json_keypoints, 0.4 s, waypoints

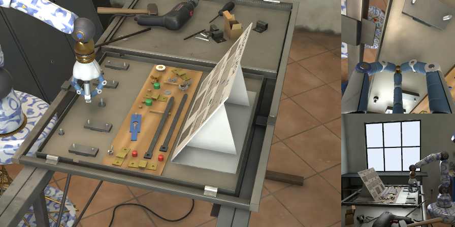R 374 43 927, 0 0 -100, 98 -18 0, 11, tips 0 -14 132, 12 7 132, -12 6 132. Base. Camera 1014 -1362 2024, -20 77 -61, 97 26 1
{"arm": {"points": [373.3, 43.0, 1046.9, 358.2, 46.0, 926.9, 389.1, 40.4, 927.0], "thumb": [0.0, -13.6, 132.1], "index": [11.9, 6.8, 132.4], "middle": [-12.2, 6.5, 131.8]}, "base": [0.0, 0.0, 0.000]}

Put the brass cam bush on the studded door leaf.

{"arm": {"points": [404.7, 43.6, 1059.4, 394.0, 46.3, 939.5, 413.7, 42.7, 939.4], "thumb": [0.0, -11.6, 130.8], "index": [7.4, 4.3, 129.9], "middle": [-8.6, 5.2, 130.1]}}
